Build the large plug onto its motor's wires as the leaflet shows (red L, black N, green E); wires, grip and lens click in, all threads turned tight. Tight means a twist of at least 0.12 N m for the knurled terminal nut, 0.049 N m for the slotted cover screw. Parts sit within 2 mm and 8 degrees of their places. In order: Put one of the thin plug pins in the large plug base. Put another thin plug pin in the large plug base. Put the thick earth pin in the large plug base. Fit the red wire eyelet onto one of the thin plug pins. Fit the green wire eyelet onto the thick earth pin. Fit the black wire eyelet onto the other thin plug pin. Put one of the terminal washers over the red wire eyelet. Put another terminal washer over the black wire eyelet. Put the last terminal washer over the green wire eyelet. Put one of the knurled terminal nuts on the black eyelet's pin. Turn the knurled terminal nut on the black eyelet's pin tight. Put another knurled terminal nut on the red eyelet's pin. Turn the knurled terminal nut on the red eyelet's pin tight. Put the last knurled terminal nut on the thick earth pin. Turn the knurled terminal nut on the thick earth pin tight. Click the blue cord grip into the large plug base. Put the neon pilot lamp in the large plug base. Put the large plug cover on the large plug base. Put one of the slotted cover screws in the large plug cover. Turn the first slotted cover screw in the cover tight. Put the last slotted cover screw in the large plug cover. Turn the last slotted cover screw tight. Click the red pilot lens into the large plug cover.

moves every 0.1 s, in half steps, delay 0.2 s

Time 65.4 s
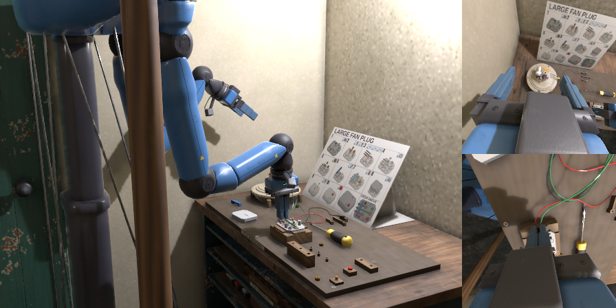C513 R540645637503600506591495540006e478598582 L518577723570564531541500409094e431599676

hold
hold
hold
R500492500
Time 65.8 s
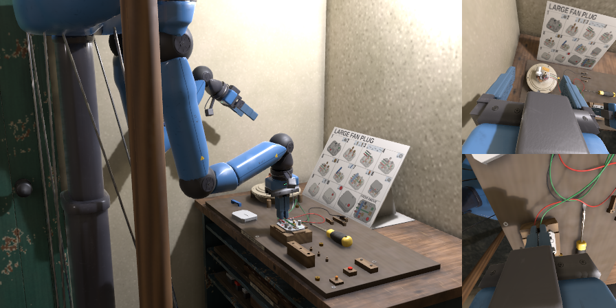C513 R540645637503600506591495540006e478598582 L518577723570564531541500409094e431599676

R501486496
R507486485505500506500
R513492473509500511494
R514496469509498511500
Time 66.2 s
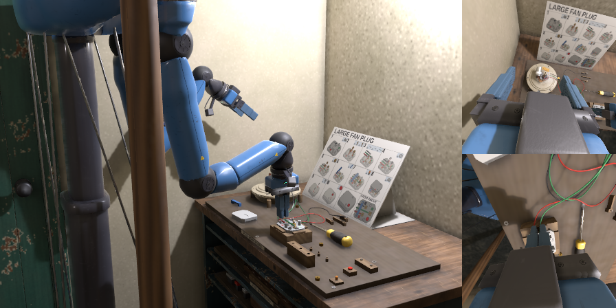C513 R540643636502600506591496540006e478598582 L518577723570564531541500409094e431599676

R513502473508498509500
R507506483
R502508494
R500512500
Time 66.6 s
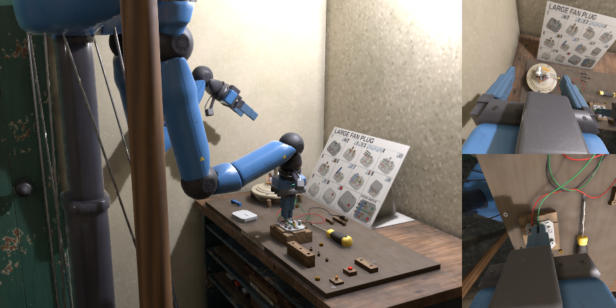C513 R543643630495599513591500541000e479598581 L518577723570564531541500409094e431599676

R500514500
R500514500
R500516500
R500518500
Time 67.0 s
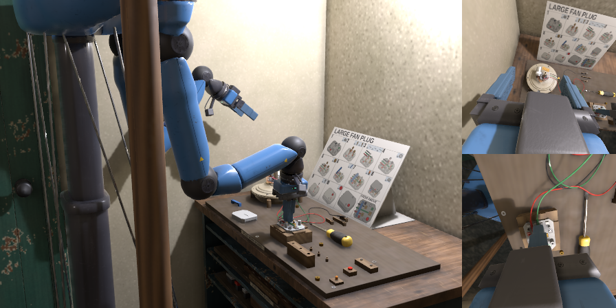C513 R543645630495599513591499541000e479598580 L518577723570564531541500409094e431599676

R500516500
R498508499
R498498499
hold
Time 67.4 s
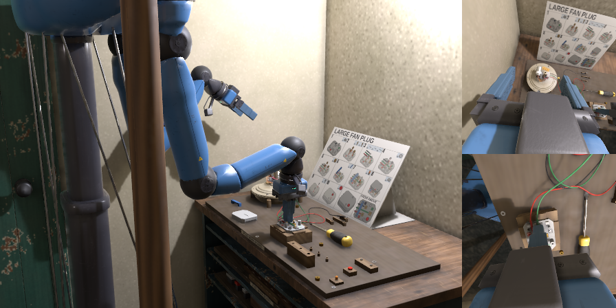C513 R543645630496599513591499541000e479598581 L517577723570564532541500409094e431599676

R500498500
hold
hold
hold
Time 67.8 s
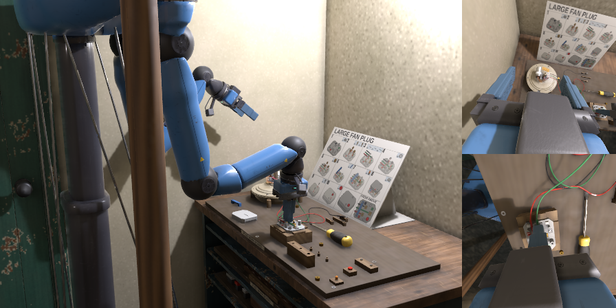C513 R543645630495599513591500541000e479598580 L518577723570564531541500409094e431599676

R500488500
R500476500500500500510
R502460501501498498509
R510450509502496494500
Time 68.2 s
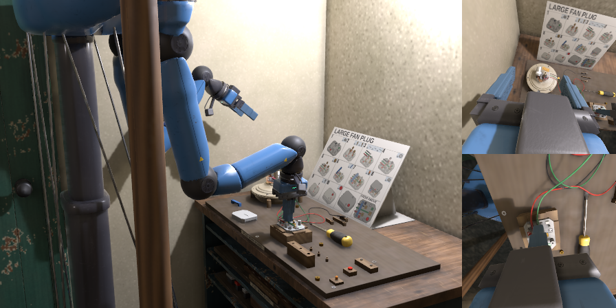C513 R543643630495599513591500541000e479598581 L518577723570564531541500409094e431599676

R539462535504492489500
R572482564505488485500
R592492583505488485500
R598498589505488483500
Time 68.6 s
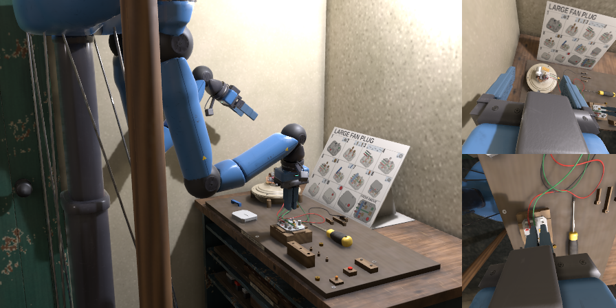C513 R549635635501599514589493545008e486596586 L517577723570564532541500409094e431599676

R598500589504488480500
R597500586504488480500
R594506583504486480500
R585522577505486478500
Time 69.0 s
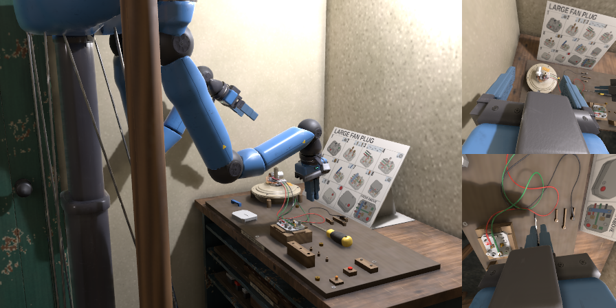C513 R571635655512598518583481553008e502587599 L518578723570564531541500409094e431599676

R557554551504488480500
R527578521503490482500
R507574504502494486500
R500550500502496492500
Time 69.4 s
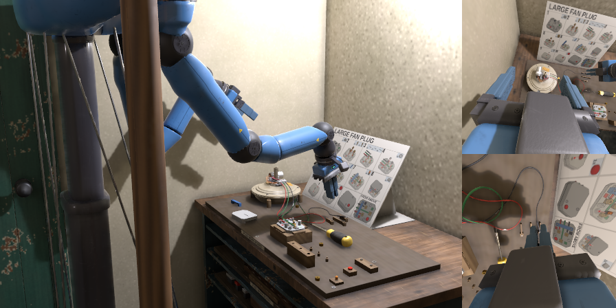C513 R586641668522595521575470559008e510580606 L518577723570564532541500409094e431599676

R499526497
hold
hold
hold
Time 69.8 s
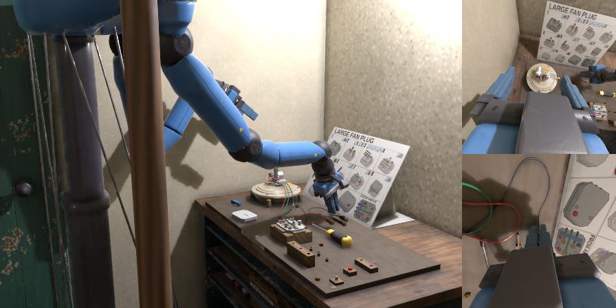C513 R587652668527594523571465561008e510580607 L518577723570564531541500409094e431599676

R503510503494500506500
R503518505491500510500
R503516505494500506500
R501514503
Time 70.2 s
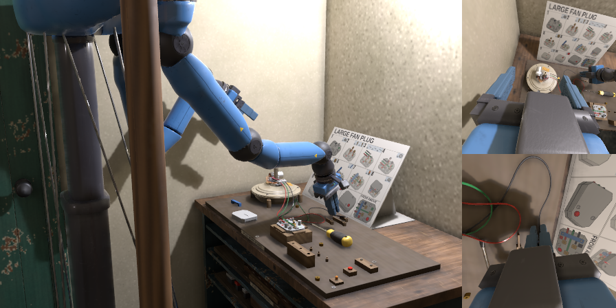C513 R587654669524595521572468562008e514575610 L518577723570564532541500409094e431599676

R502506501
hold
hold
R498500499500500500492
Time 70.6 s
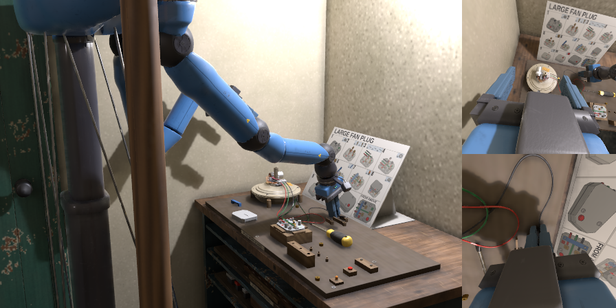C513 R588656669522596519572471563008e516573612 L518578723570564531541500409094e431599676

hold
hold
hold
hold
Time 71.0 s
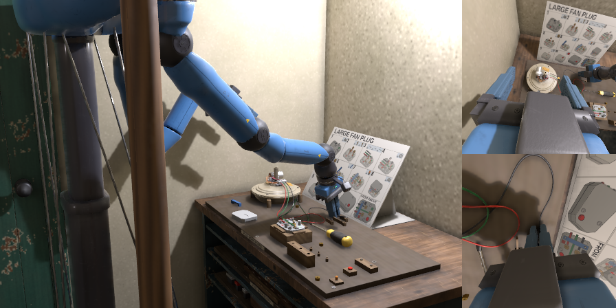C513 R587656669522596519572471563008e515573611 L518577723570564531541500409094e431599676

hold
hold
hold
R500482500
R500466500
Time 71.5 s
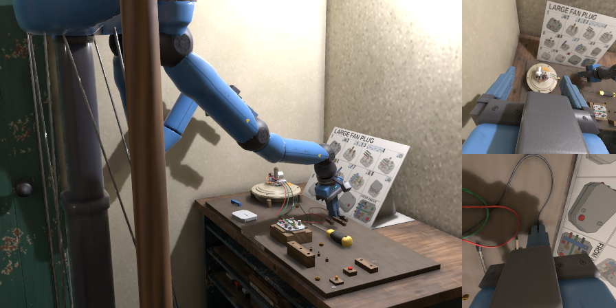C513 R587657669522596519572471563003e515573612 L518577723570564531541500409094e431599676

R500456500
R500450500499502502500
R498442499501504504500
R493438496504506508500
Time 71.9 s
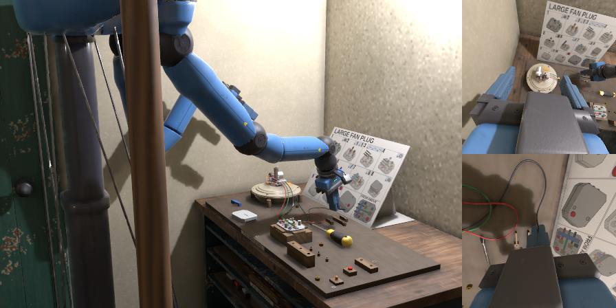C513 R587647669522596519573471562003e513576610 L518577723570564531541500409094e431599676

R463448476506510514500
R429462451507514519500
R404478433508514521500
R390492424507514523500
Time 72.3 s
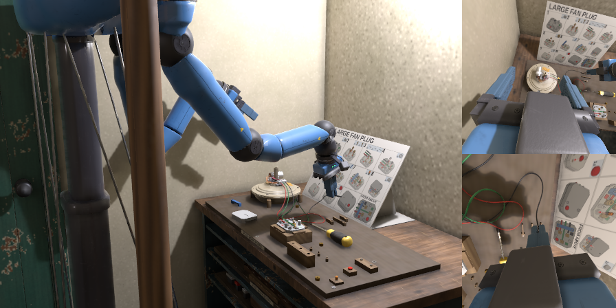C513 R582637666516596521578475557003e510579606 L518578723570564531541500409094e431599676

R384500420506516523500
R386504421506516523500
R397508428506514523500
R412512439504512520500
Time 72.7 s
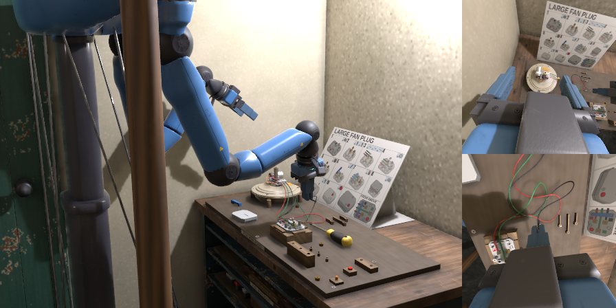C513 R555635647502597526588486545003e489595588 L518577723570564531541500409094e431599676

R447526463502508513500
R479538487500504508500
R496528499499502504500
hold
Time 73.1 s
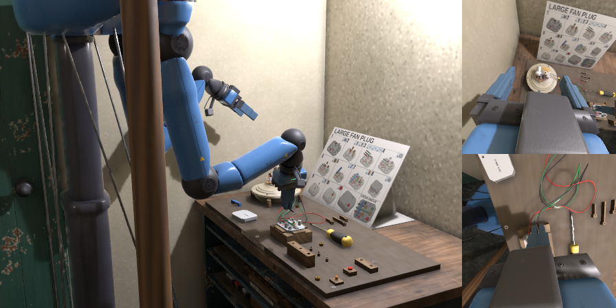C513 R542640639494596528592495539003e480598581 L518577723570564531541500409094e431599676

hold
hold
hold
hold
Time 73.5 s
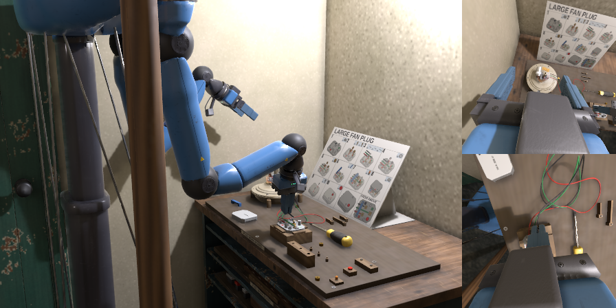C513 R543641639494596528592495538003e479598581 L518578723570564531541500409094e431599676

R501504498496500499500
R501506496490502497500
R501506498
R499506502
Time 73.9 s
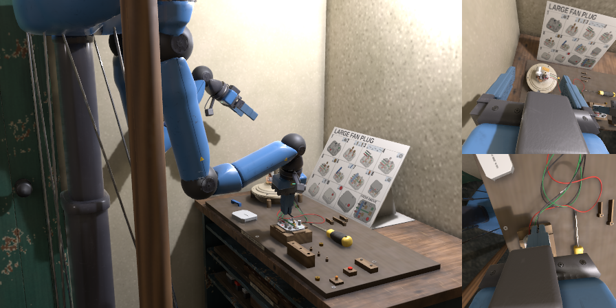C513 R543642638495597525592495538003e479598581 L518577723570564531541500409094e431599676

R499508504
R499506504
R500508500
R499510497
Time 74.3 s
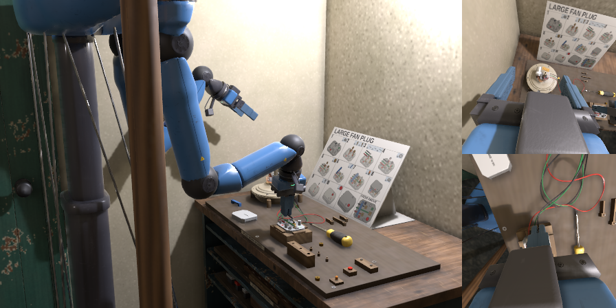C513 R543643639495597524592495538003e480598581 L518577723570564531541500409094e431599676

R501508498
R500502500
hold
hold
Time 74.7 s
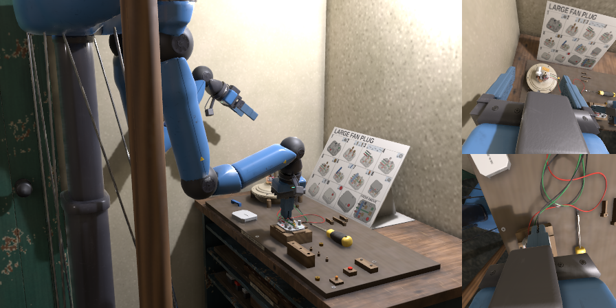C513 R543645639495597524593495538003e479598581 L518577723570564531541500409094e431599676

R500500500500500500510
R500500500500500500505
hold
hold
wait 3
